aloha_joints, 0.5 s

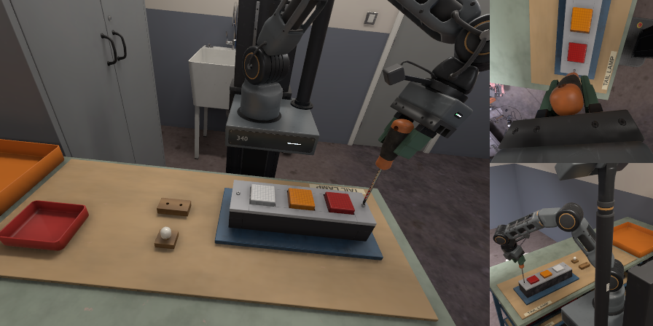R joints -40 27 87 -21 74 120, 465 251 244, 12 -35 -93, -95 -30 -1, 32. Torso joints 559. Base. Camera 880 -28 461, -81 0 -58, -7 99 8
[-0.691, 0.473, 1.525, -0.368, 1.299, 2.088, 0.35, 0.559, 0.000, 0.000, 0.000]

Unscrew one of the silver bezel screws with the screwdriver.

[-0.690, 0.483, 1.529, -0.371, 1.283, 2.089, 0.01, 0.559, 0.000, 0.000, 0.000]
